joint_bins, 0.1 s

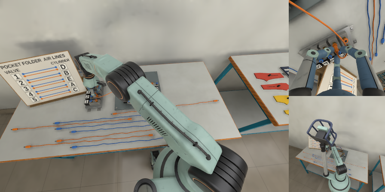R joints -43 66 46 9 64 -86, 468 508 904, -12 15 -98, -57 80 19, 19, tips 0 -16 146, 16 9 147, -16 10 147. Torso joints 315. Base. Head -5 60. Camera 34 204 1551, 50 -4 -86, -9 -100 0

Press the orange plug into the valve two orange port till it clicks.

127 126 131 124 126 131 17 128 128 128 128 128 128 129 128 128 128 128 128 128 128 128
